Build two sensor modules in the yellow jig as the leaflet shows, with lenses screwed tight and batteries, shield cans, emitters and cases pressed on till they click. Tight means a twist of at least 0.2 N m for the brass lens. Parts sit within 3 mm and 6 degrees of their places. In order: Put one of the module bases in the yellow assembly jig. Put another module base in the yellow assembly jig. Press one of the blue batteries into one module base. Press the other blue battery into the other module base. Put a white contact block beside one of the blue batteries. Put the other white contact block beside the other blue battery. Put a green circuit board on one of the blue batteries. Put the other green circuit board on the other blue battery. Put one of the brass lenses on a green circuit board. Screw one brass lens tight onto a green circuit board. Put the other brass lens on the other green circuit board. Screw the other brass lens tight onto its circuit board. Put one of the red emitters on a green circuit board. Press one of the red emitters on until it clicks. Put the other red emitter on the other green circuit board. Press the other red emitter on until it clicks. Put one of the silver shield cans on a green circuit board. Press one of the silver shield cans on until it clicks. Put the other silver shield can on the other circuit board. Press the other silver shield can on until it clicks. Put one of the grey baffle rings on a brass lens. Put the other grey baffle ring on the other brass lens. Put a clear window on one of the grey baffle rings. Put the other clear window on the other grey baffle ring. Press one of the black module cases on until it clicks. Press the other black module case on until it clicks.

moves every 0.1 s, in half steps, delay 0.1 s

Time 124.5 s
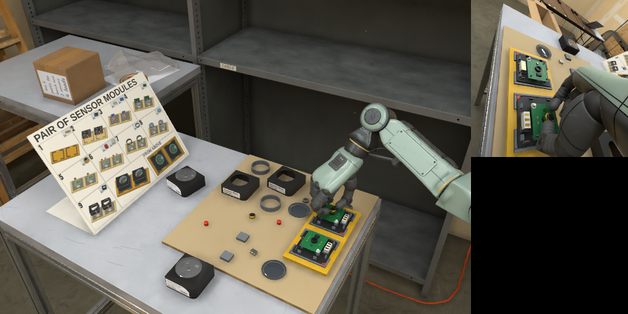C535 R553693465499600501413500451010t522536629i523577630m508553589r487548580e621647411

R500498498500438498500
R500498498500454498500
R500498498500472498500
hold
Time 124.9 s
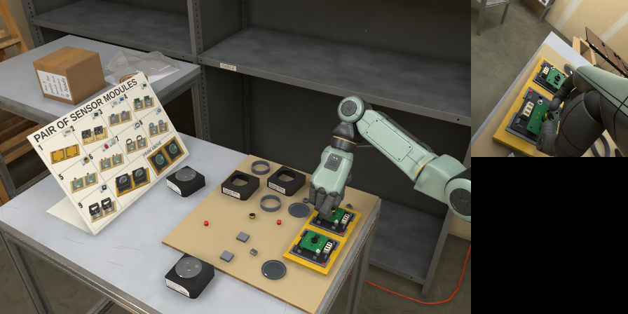C535 R553693465499600500445500417010t522536629i523577630m508553589r487548580e613642422

hold
hold
hold
R500502500500502498500t500503500i500496500
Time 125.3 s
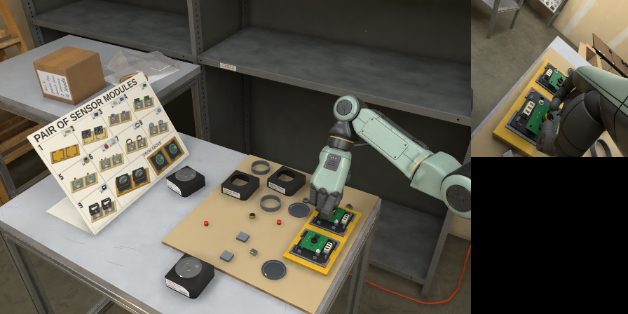C535 R553693465500600500448500414010t522536629i523577630m508553589r487548580e612642423

Rt500504500
Rt500504500i501496500
R500500500500502500500i501495500
hold
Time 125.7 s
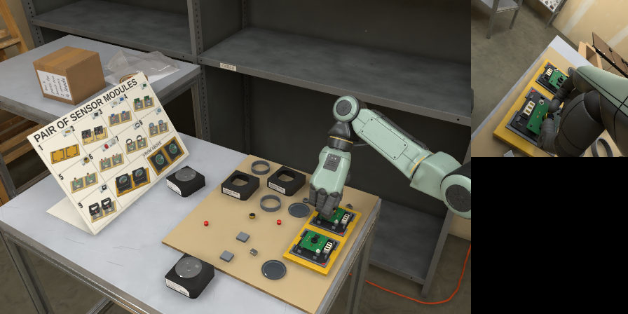C535 R553693465500600500448500415004t522539629i524573630m508553589r487548580e612642423

Rt500502500i500498500
R500500498500504500500t500501499i500498499r500500499
R500500500500516500500t501505497i501495497m500500496r500500497
R500500500500532500500t501509495i501491495r500500496
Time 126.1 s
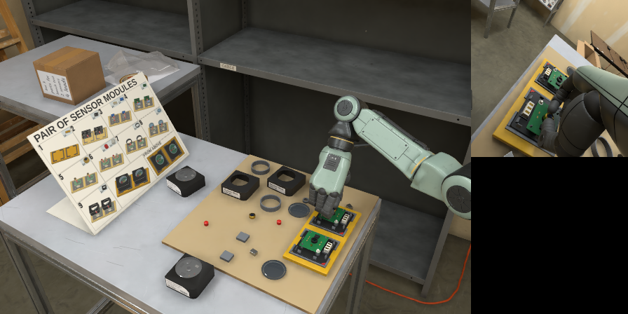C535 R553693465501600500444500417003t522540629i524570630m508553589r487548579e612642422

R500500502500552502500t501508496i501492496m500500496r500500496
R502500501500570502500t501510496i502490496m500500496r500500497
R502500501500576500500t501509496i502491496m500500496r500500497
R502500501500576500500t501510495i502490495m500500496r500500497
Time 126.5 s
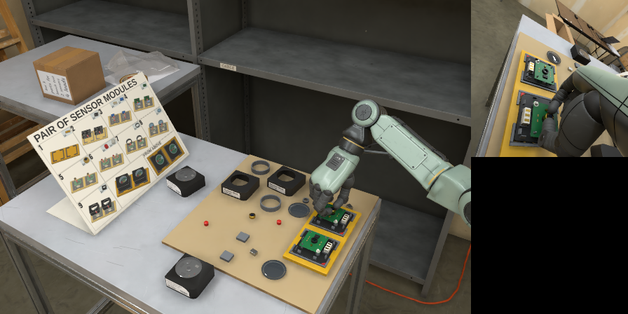C535 R553693466501600500411500455002t522540629i525570631m508553582r487548574e621647411

R502500501502576501500m500500496r500501497
R502502501502576501500r500501497
R502502501502574500500m500500497r500501497
R502500501502572500500
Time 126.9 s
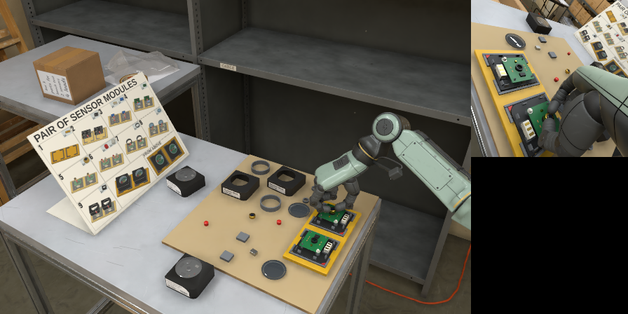C535 R553693466500600499400500504002t522540629i525570630m508553579r487549570e628650400

R502500500502566501500m500501498r500501498
R502502500502560501500
R502502500500558500500
R502500500500558500500m500500499r500501499
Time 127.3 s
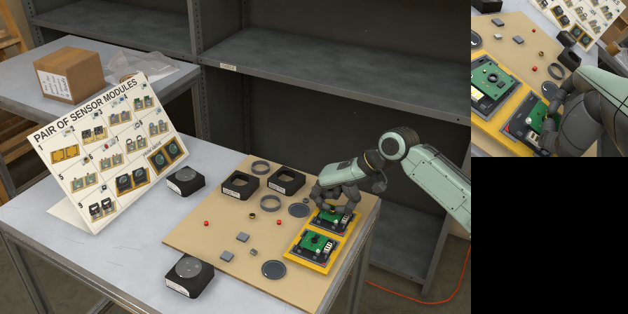C535 R554693466500600500414500551002t522540629i525570630m508554576r487550568e634651389

R502502500502558500500
R502502500502556500500
R502502500502556500500
R502502500500556498500
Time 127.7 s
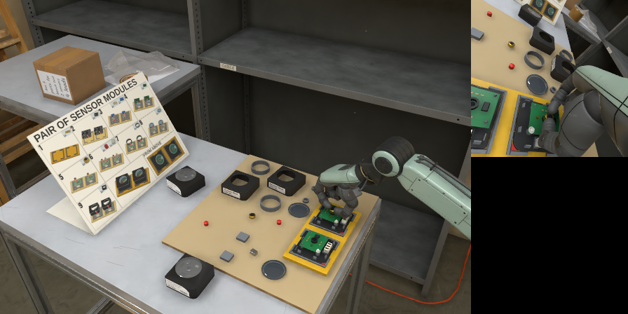C535 R554693466499600500444500583002t522540628i525570630m508554576r487551567e637652385

R501502498500558498500
R500502498500560500500
R500502498500562500500
R501502498500566498500
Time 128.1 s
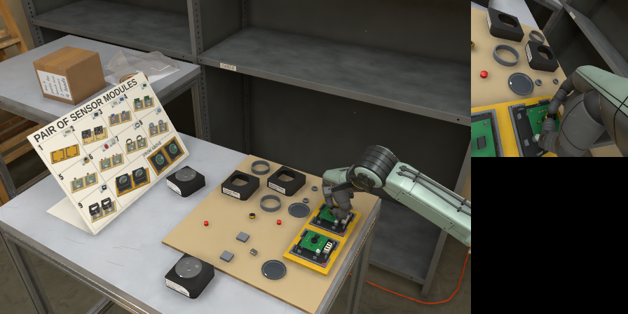C535 R555693466499600500487499599002t522540628i525570630m508554576r487551567e634652387

R501502498498566499500
R500502498498554499500
R500500498500536498500
R500500498500518498500
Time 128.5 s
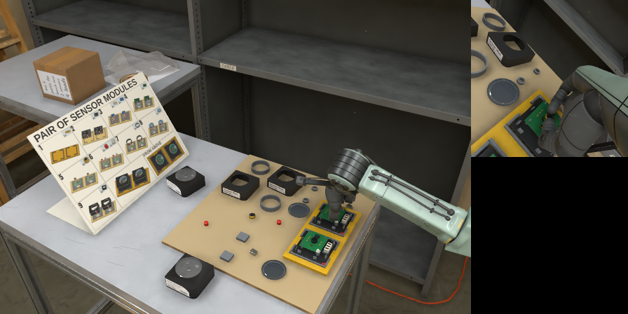C535 R555693465500600501530500595002t522540628i525570630m508554576r487551567e625651393

Rt502510496
Rt502506498i501494497
Rt501504498i500496498
Rt500503499i500497499
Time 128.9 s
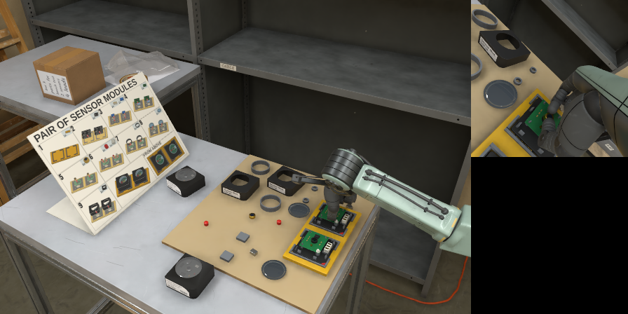C535 R555693465500600500535499594002t523540629i524570630m508554576r487551567e622650394

R500502500t500501500i500499500
R500502500500494500500t500499500i500501500
R500502502500480500500
R500502502500464500500t500499500i500501500
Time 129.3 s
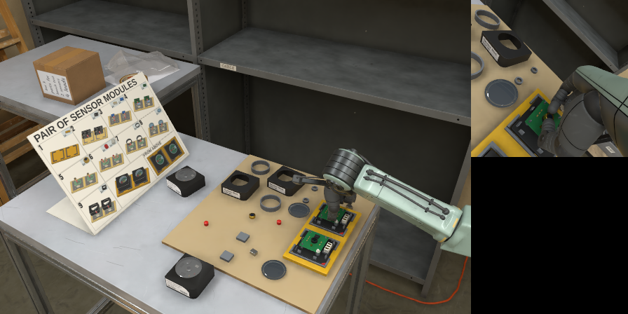C535 R555693465501600500531500595004t522539629i524571631m508554576r487551567e623650394

R500500502499444502500t500499500i500501500
R500500502499432502500t500496500i500504500
R500500502500432502500t500495500i500505500
R499498502502436501500m500500501r500499501
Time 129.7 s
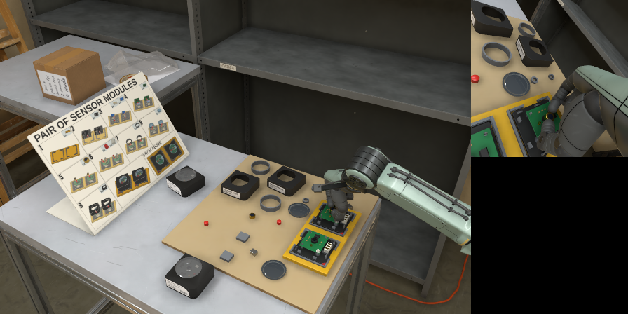C535 R555694465501600499488501599008t522537629i524573631m508554576r487551567e631651389

R496498501502440501500t499500500m500499507r500498506
R496500501500442502500t500501500i499501500r500497508
R499500502500444502500m500500507r500498508
R500500502500446502500t500501500m500500507r500500506
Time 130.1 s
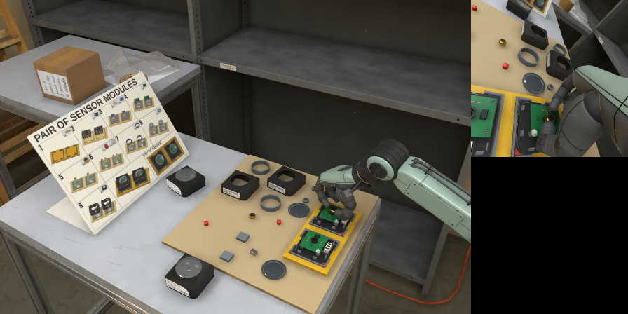C535 R554694466501600500445500583010t522535629i524577631m508553582r487548574e636652386

R498500500499446502500m499500506r500500504
R498500500498444500500
R498500500500442500500m500500502
R498498500500440500500r500500501
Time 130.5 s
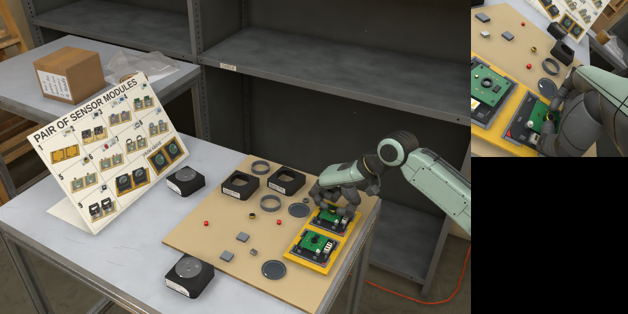C535 R554694466500600500412500548010t522536629i523577631m508553589r487548579e634651389

R498500500500438500500
R498500500498436500500
R498500500498432500500
R498500500498428500500
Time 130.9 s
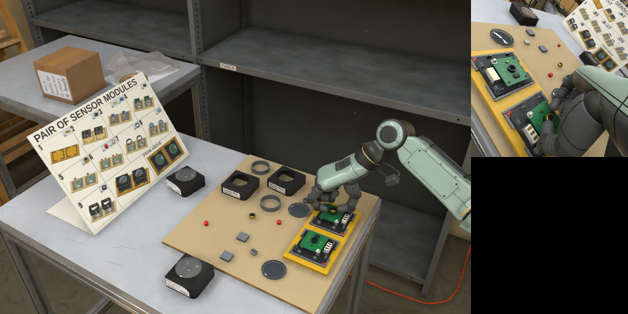C535 R553694466500600501400500507010t522536629i523577631m508552589r487548580e630651395

R498500500498426499500
R498500500500426498500
R498500499500426498500
R499500496500426498500
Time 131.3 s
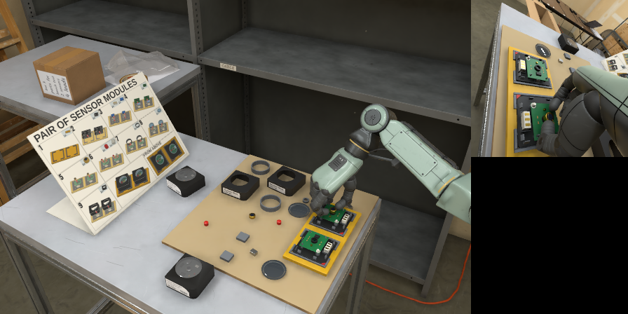C535 R553694466499600501412500452010t522536629i523577631m508552589r487548580e623648409

R500498498498438499500
R500498498498456499500
R500500498500474498500
hold
